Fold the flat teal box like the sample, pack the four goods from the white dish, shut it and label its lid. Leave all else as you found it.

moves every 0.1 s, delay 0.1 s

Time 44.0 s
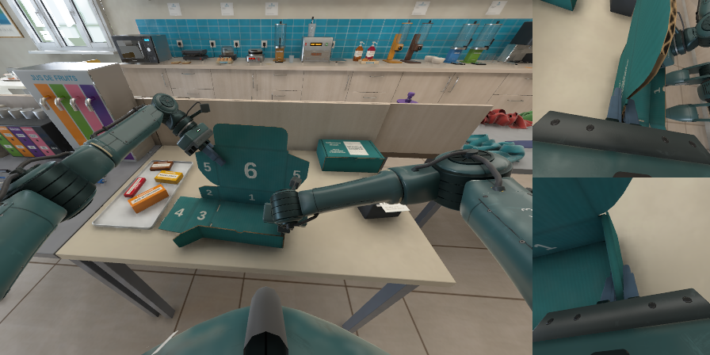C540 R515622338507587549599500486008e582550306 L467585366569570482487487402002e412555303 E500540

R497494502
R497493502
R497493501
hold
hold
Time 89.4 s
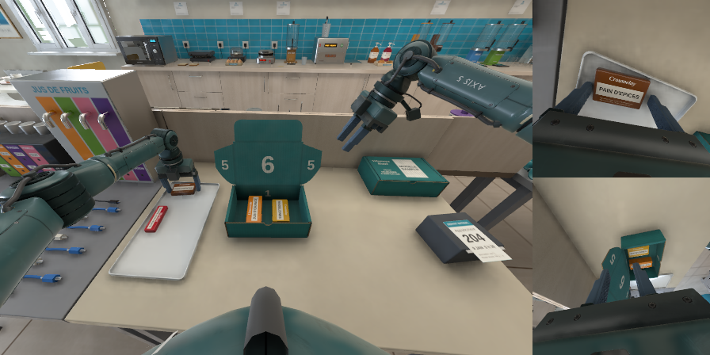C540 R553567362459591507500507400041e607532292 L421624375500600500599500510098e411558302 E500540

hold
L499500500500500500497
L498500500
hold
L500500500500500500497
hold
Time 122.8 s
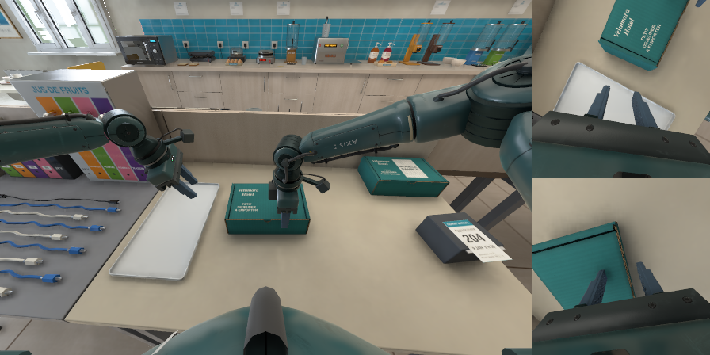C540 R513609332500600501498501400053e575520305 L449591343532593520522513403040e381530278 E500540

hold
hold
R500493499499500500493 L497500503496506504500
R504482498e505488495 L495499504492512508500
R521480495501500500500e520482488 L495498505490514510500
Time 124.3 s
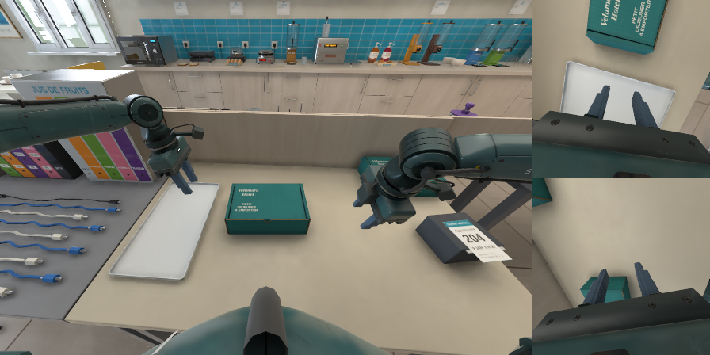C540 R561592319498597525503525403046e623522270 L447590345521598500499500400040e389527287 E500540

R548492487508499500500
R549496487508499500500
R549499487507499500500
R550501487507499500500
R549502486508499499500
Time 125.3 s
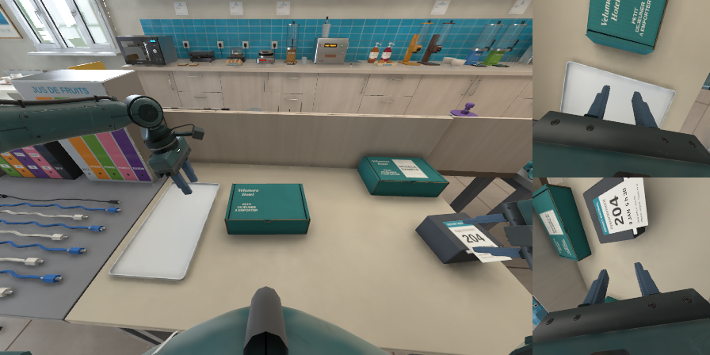C540 R614590304495584554506554416046e626564205 L447590345521598500499500400040e389527287 E500540

R547505487508498500500e483516480
R541513489507499500500e485513485
R533520491505500500500e488512490
R518515495
R505505498501500499500
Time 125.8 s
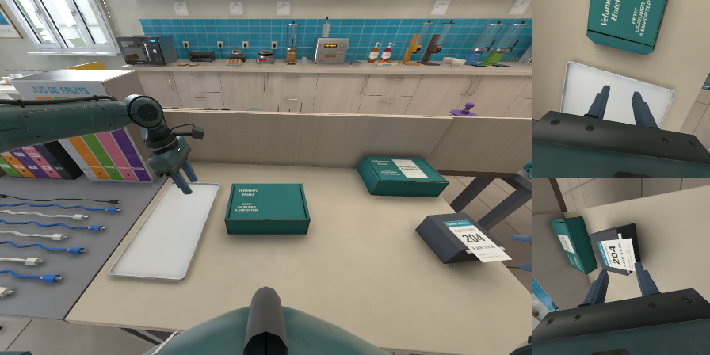C540 R636596298493577564507564424046e617573194 L447590345521598500499500400040e389527287 E500540

R500500500
hold
hold
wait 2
R498513505500500500505
R497525510
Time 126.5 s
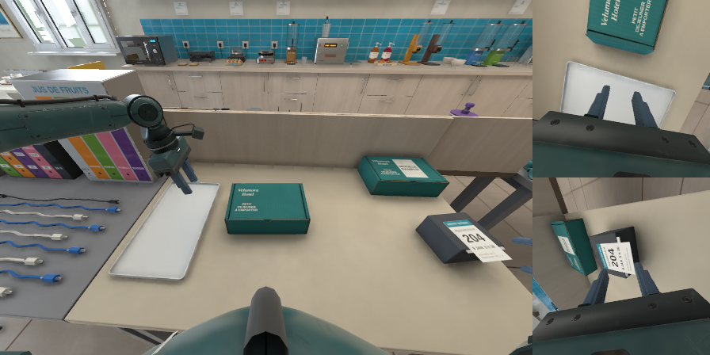C540 R636597298494576564508565424047e616573194 L447590345521598500499500400040e389527287 E500540

R499524512500501500500e502504507
R499517512e503504508
R499510509e503501507
R500506505e502500504
R500503502e501500502
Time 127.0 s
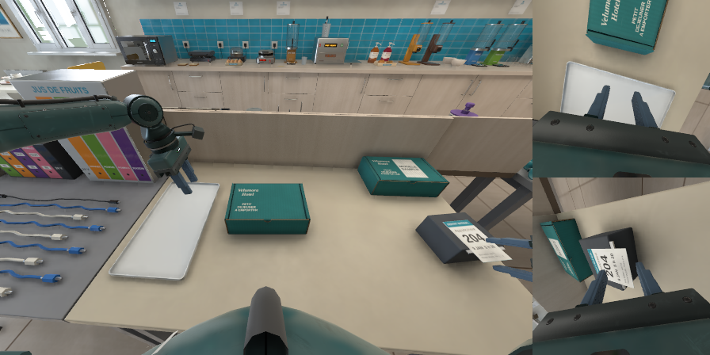C540 R635607303494576564507564424051e618575197 L447590345521598500499500400040e389527287 E500540

Re500501501
hold
hold
R500500500500500500460 L500500500500500500472
R500499500500500500460
R500499500500500500460
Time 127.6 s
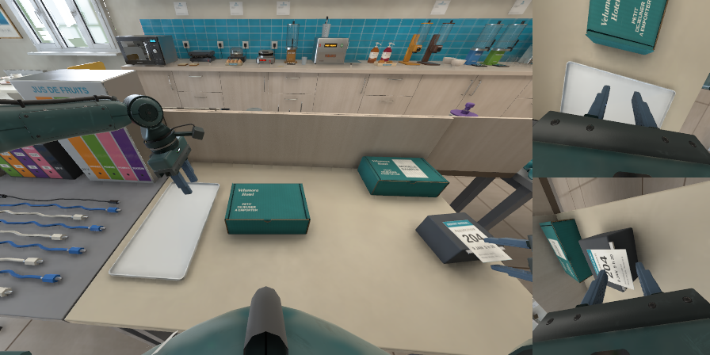C540 R635608304494576564507565424046e618575197 L447590345521598500499500400036e389527287 E500540

R500500500500500500463
hold
hold
hold
hold
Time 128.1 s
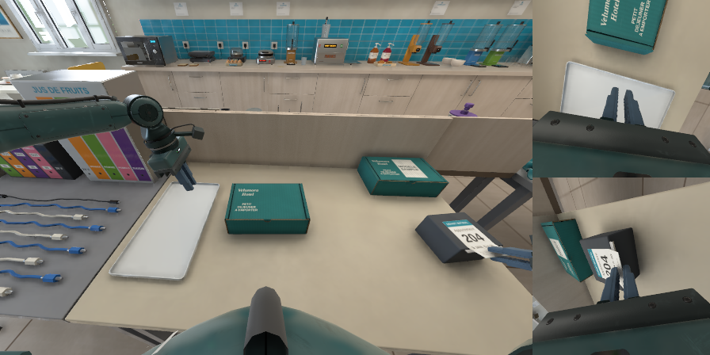C540 R636606304494575565507566425005e618575197 L447590345521598500499500400012e389527287 E500540

R500513497
R500512497 L501500501
R500511498
R500508500
R499506501
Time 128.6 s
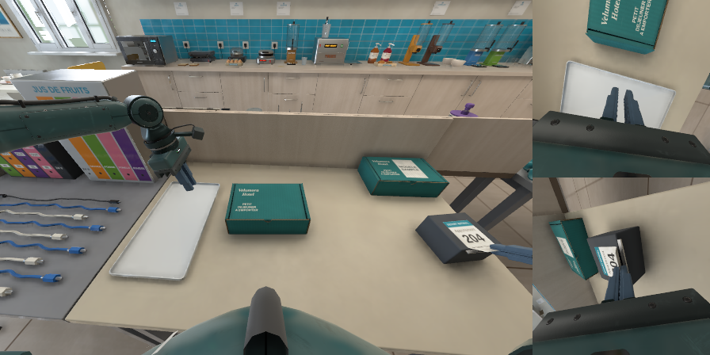C540 R636604305495574567507568427000e618575197 L447590345521598500499500400012e389527287 E500540

R499505501
R499503502
R499502502
R500497501
R500481499e503497503
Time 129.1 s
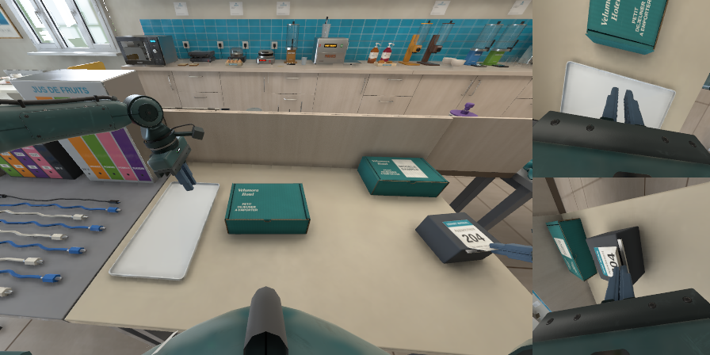C540 R635604305495576565507565424000e619574198 L447590345521598500499500400012e389527287 E500540

R499464498e505495504
R494455498501500501500e506493505
R487455502502501501500e506493506
R473469512503501500500e507493509 L500500500
R460485520502501500500e510491513
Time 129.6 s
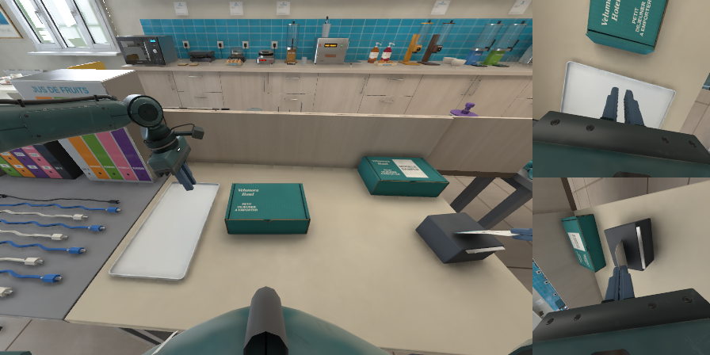C540 R632586305494575566506566425000e622571200 L447590345521598500499500400012e389527287 E500540

R462495521502501500500e510491514
R470499519502501500500e508494514
R475501517
R475500517502500500500
R475500516502501500500
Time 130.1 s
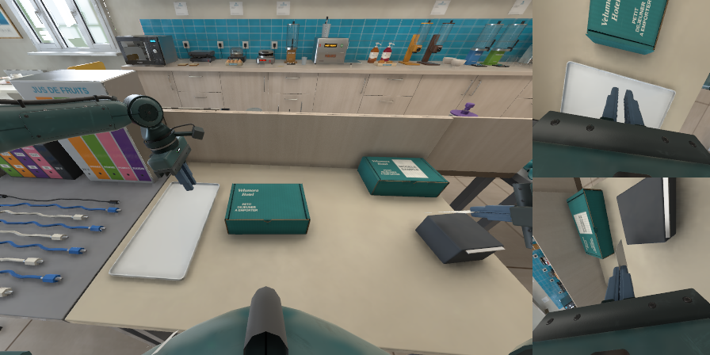C540 R613582316496573568505568427000e628565210 L447590345521598500499500400012e389527287 E500540

R475500515
R475500514502500500500e508489519
R475500514502500500500
R475499514502501500500
R475499513e508476524
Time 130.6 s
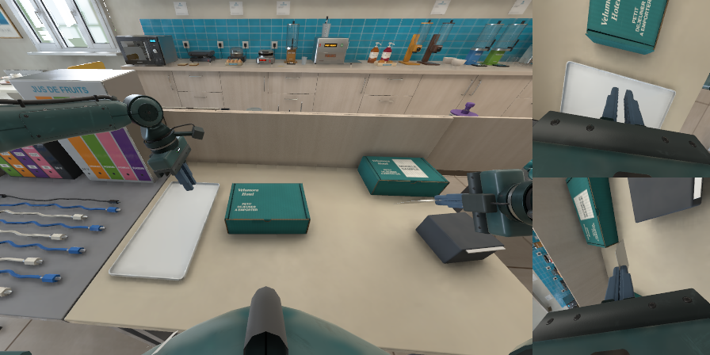C540 R600581324497571570504570429000e632559218 L447590345521598500499500400012e389527287 E500540

R475500513501501501500e507473525
R474500514502501501500e506473527
R464499518503501500500
R454500521503501500500
R450500520503501500500
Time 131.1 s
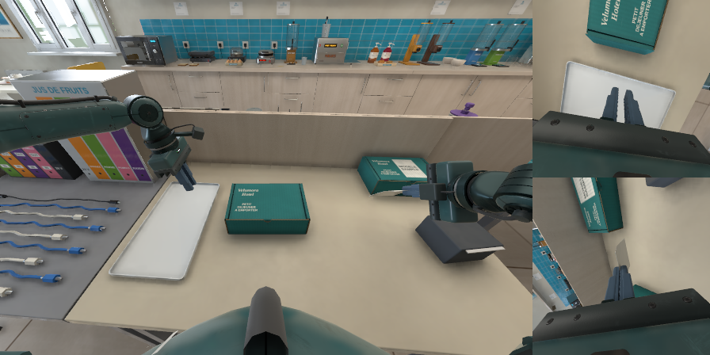C540 R584582332498569573503573431000e635544236 L447590345521598500499500400012e389527287 E500540

R449500517503501501500
R449499516503501501500
R450499515503502501500
R450499513
R450500510503501500500
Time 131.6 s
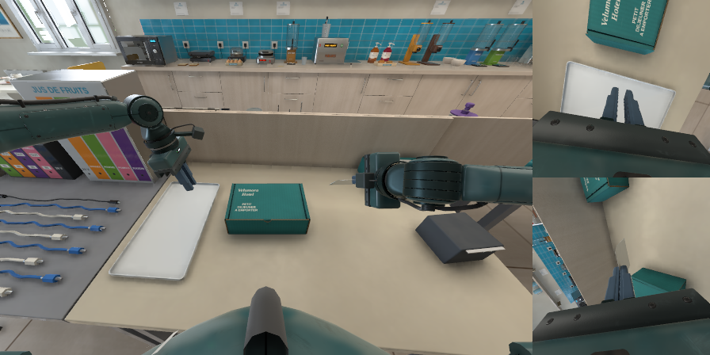C540 R557582342499565576501576435000e624528270 L447590345521598500499500400012e389527287 E500540

R449500507503501500500
R449500505503501500500
R450502505503501500500e448493538
R449505505502501501500e446494533
R449511503e447502528
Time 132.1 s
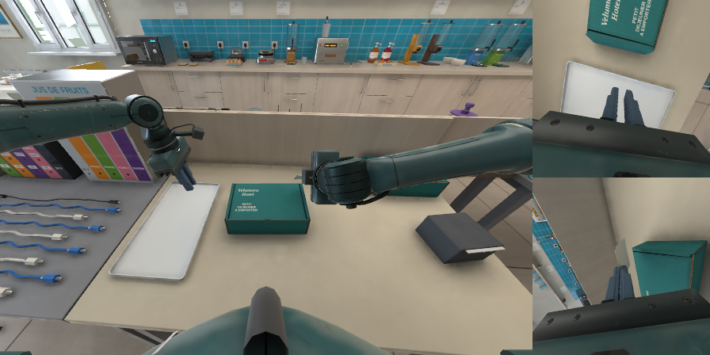C540 R526582346502561580499580439000e593523299 L447590345521598500499500400012e389527287 E500540

R453517500 L503501501
R471517499 L521502506498500500500
R491516497 L540504511495501500500
R501519492 L550505514494502501500e542500532
R501522486 L550506514495501500500e545501530
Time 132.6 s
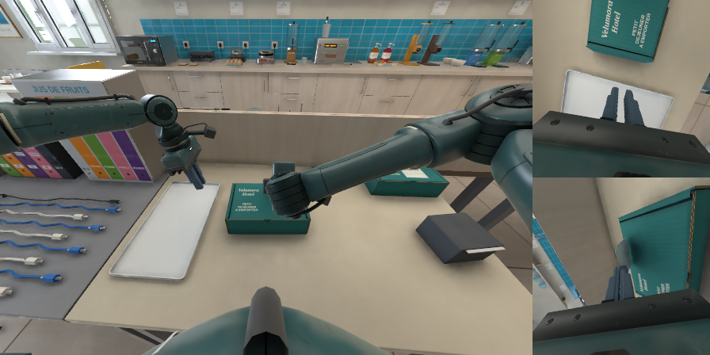C540 R510591346502560580498580440000e578529307 L458591348521598495498495400012e401527297 E500540

R500523485 L550507513495501500500e547504526
R499522488 L549507513495501500500
R500519491 L550508511496501500500
R500515494 L550510510497500500500
R500509497 L549512508e548511510
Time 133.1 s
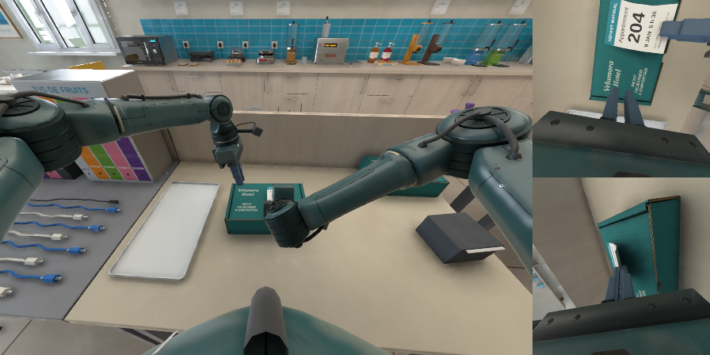C540 R510602339501560580499580440000e576535308 L483595354520597486496486401012e423531307 E500540

L549514507e548511506
L548518505e549514503
L543522503
R500500500 L525520502
L508515501
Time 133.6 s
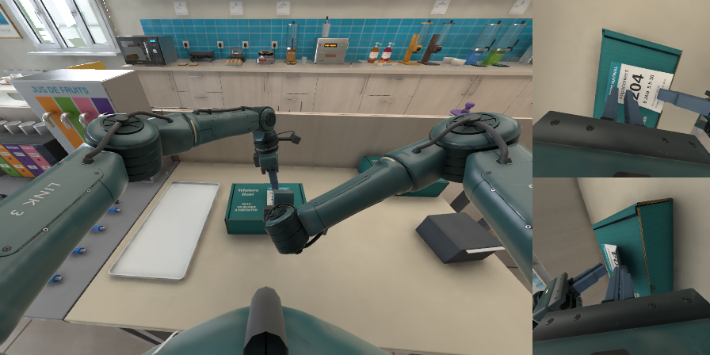C540 R510604339501560580499580440000e575537308 L509604358520597484497484401012e450539310 E500540

L499510501
R500501500500500500500 L499509500
L499509500
hold
L499509500499501500500
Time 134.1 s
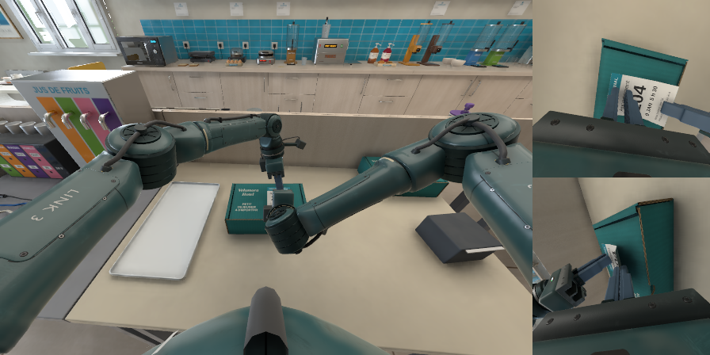C540 R511604339502560580499580440000e575537309 L512607358520597485497485401011e453542311 E500540

R500500500
hold
R500500500500500501512 L499509500500500500500
R500499500
R500497500
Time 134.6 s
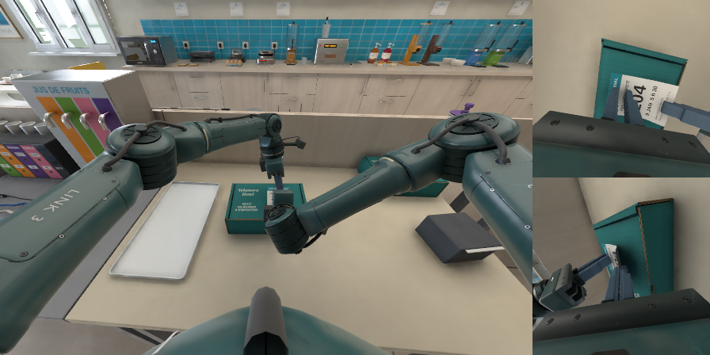C540 R510604339502560580499580440003e575537309 L512607358521597485496485401011e453542311 E500540

R500496497
R501495493
R501491487
R503488484
R521489492
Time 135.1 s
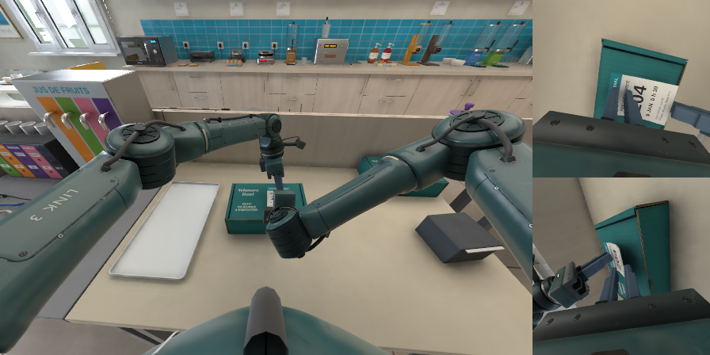C540 R511600334501560580499580440012e576535309 L512607358521597485496486401011e452542311 E500540

R542493504e542487484 L499509500500500501500
R551495510e552485477 L499508500503499506500
R551494512499500499500 L499508500508499511500
R549493514495500499500 L499508500510499514500
R548492517492500500500 L498506500509499513500
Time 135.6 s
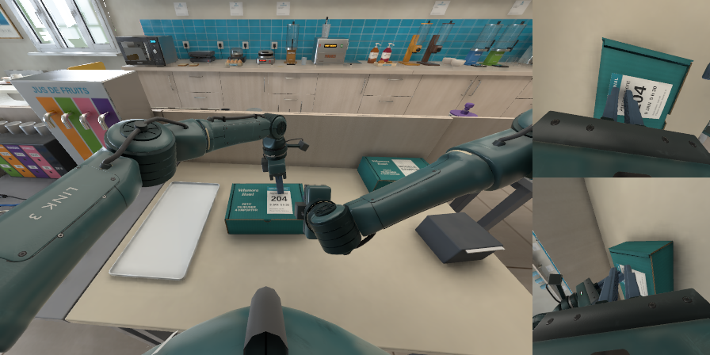C540 R531596336501560580499580440012e597529299 L512607358513599491498492400011e453539310 E500540

R547491519490500500500 L498499500505500508500
R546491520489500500500e536498460 L498493497
R545490520489500500500 L499491483e488483500
R545489520490500500500 L499496470500500500500
R545489520490500500500 L499505477
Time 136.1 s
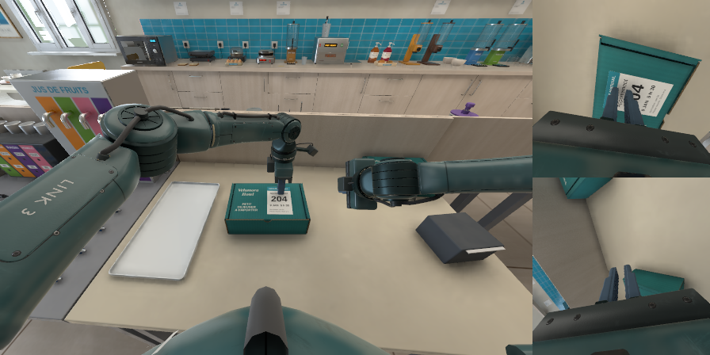C540 R557591345501574567499567426012e620526276 L511605355500600500499500400012e454533309 E500540

R541491518490500500500e511506484 L499512492
R526495512494500500500 L500511499
hold
L500498500
L500492498
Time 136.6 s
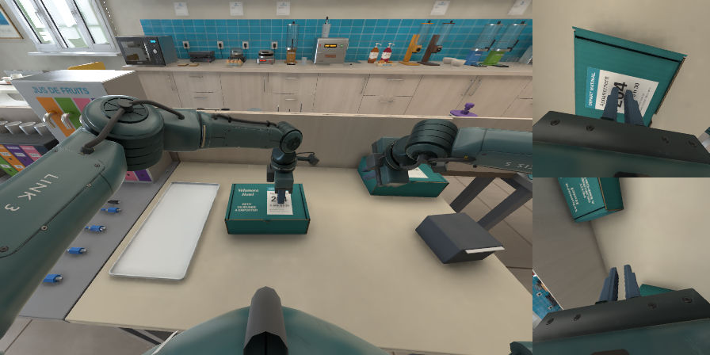C540 R573587353501582558498558418012e625527269 L511608349500600501499501400012e451532310 E500540

L500491484
L499496470
L499505478
L500512493e501501500
L500511499
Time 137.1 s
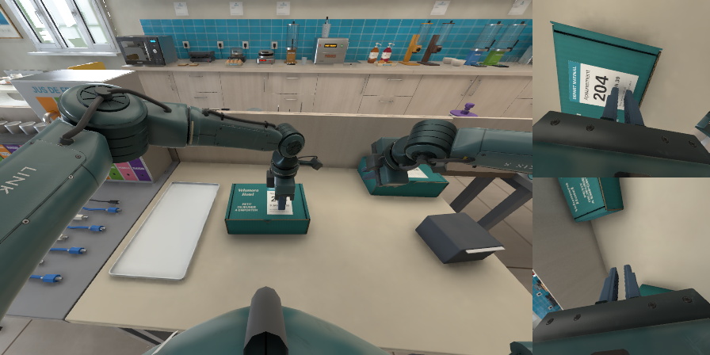C540 R573587353501582558498558418012e625527269 L511607340500600501499501400012e447528310 E500540

L501503500
L500494500
L500486500
L500487500
hold
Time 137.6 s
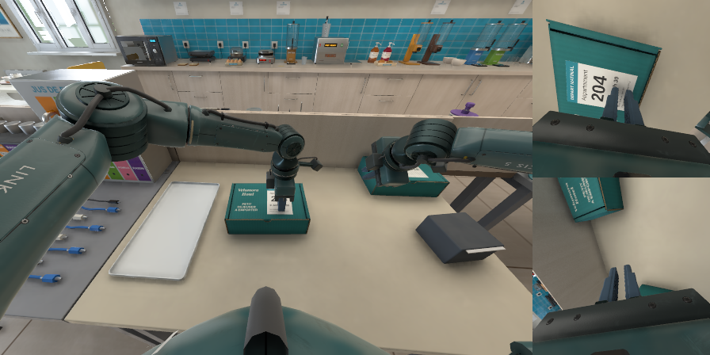C540 R573587353501582558498558418012e625527269 L511605340500600500499500400012e447527309 E500540

hold
hold
hold
R500500500500500500540 L490483502500500500540
R500500500500500500540 L478468504500500500540
R500500499500500500540 L465472506500500500540e468481494
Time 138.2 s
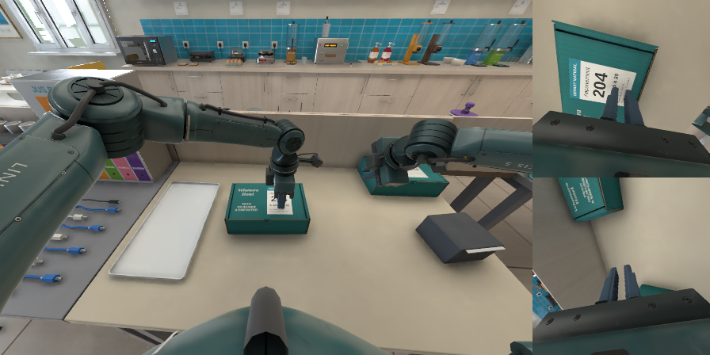C540 R573587353501582558498558418014e624527269 L509601340500600500499500400014e445525309 E500540

R500500500500500500540 L455484507500500500540e462486493
R500500500499500500538 L450489508500500500538e459492492
R500500500 L449490509e461495491
L450491509e463496489
L449491508e464497487
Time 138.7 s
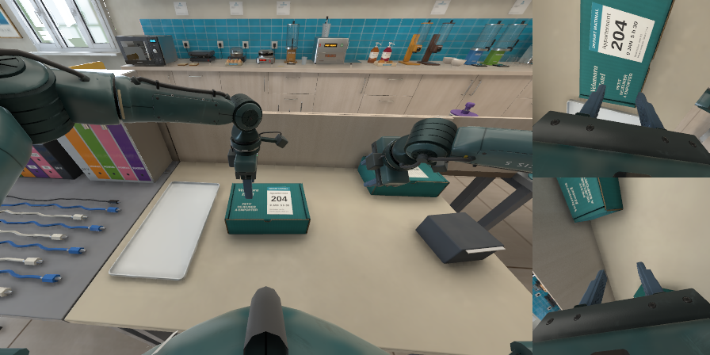C540 R573587353501582557498557418059e625527269 L486591344500600501499501400059e424518305 E500540

L449491508e466499486
L449490508e468499485
L450491508e471500485
L454492508e475501486
L472495505
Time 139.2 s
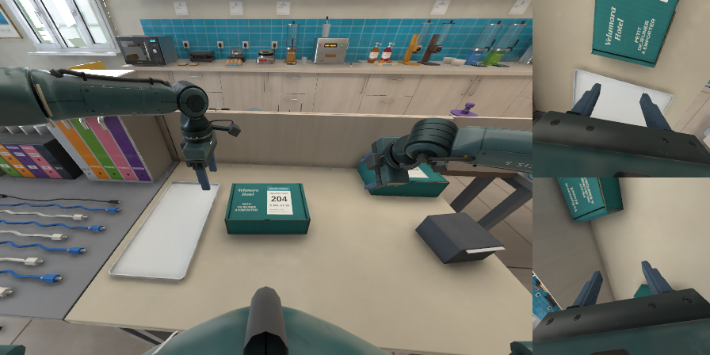C540 R573587353501582557498557418070e625527269 L457586349500600501499501400070e405517296 E500540

L491498502
hold
L501500500
hold
hold
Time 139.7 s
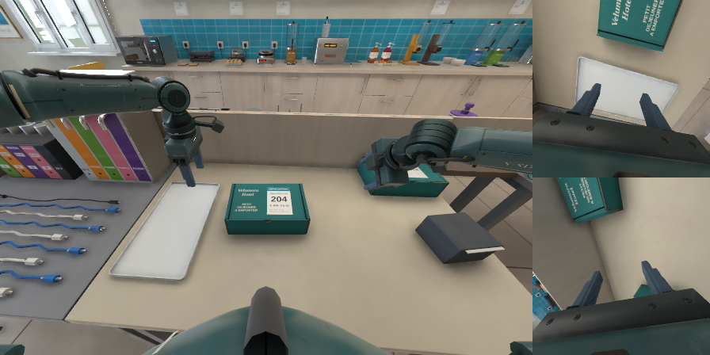C540 R573587353501582557498557418070e624527269 L450585350500600501499501400070e401518294 E500540

hold
hold
hold
hold
hold
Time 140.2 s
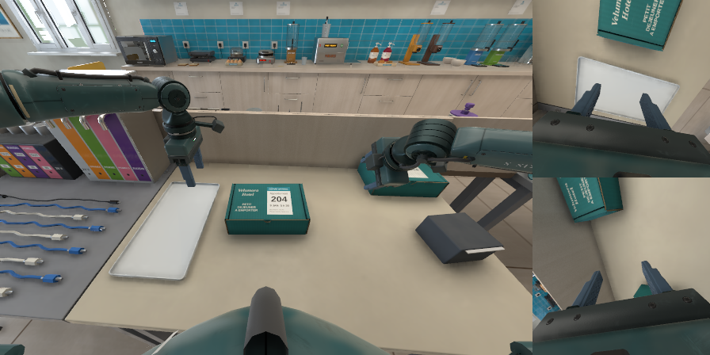C540 R573587353501582557498557418070e625527269 L450585350500600501499501400070e401518294 E500540

hold
hold
hold
hold
hold
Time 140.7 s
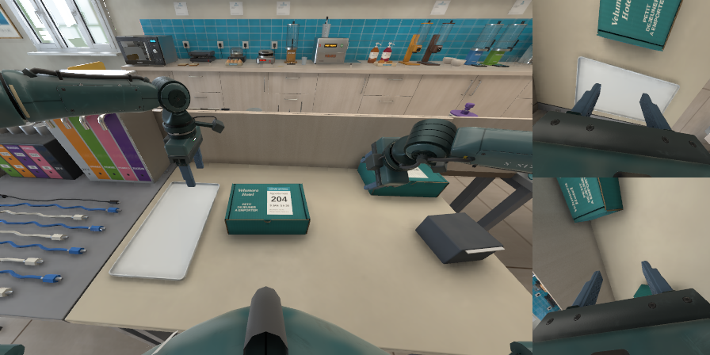C540 R573587353501582557498557418070e625527269 L450585350500600501499501400070e401518294 E500540

done
